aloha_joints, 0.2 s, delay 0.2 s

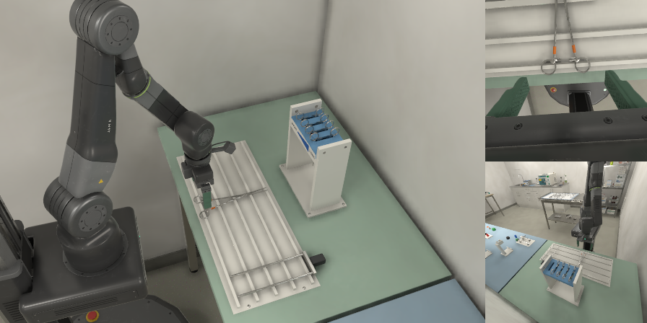R joints -31 30 119 0 31 26, 362 105 85, 0 0 -100, 9 -100 0, 99. Torso joints 518. Base. Camera 242 -815 1142, 18 68 -72, 96 -26 -1
[-0.539, 0.525, 2.078, -0.001, 0.542, 0.448, 0.90, 0.518, 0.000, 0.000, 0.000]

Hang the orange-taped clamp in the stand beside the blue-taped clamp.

[-0.548, 0.601, 2.103, 0.004, 0.440, 0.467, 0.90, 0.518, 0.000, 0.000, 0.000]
